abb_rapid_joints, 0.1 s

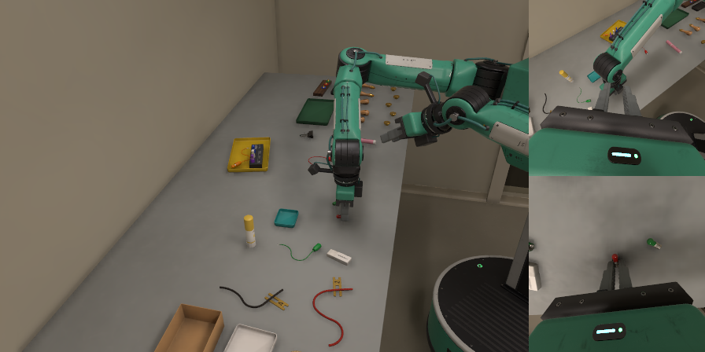R joints 102 48 -114 99 95 -74 -87, 601 -287 13, -1 0 -100, -71 -71 1, 8. L joints 102 16 -83 93 106 -47 157, 564 -179 299, 10 -78 -61, -97 7 -24, 24. Torso joints 537. Camera 1309 458 832, -43 -71 -55, -83 55 -7
T_ROB_R: MoveAbsJ [101.7,48.3,-114.1,98.8,95.5,-74.1,-86.9], vmax, fine, tool0;
T_ROB_R: g_MoveTo 8.1;
T_ROB_L: MoveAbsJ [102.4,15.7,-83.0,93.2,106.4,-47.4,157.5], vmax, fine, tool0;
T_ROB_L: g_MoveTo 24.2;
Set_torso [537.5];

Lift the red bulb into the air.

T_ROB_R: MoveAbsJ [102.4,48.6,-113.7,99.2,95.9,-75.0,-86.8], vmax, fine, tool0;
T_ROB_R: g_MoveTo 0.0;
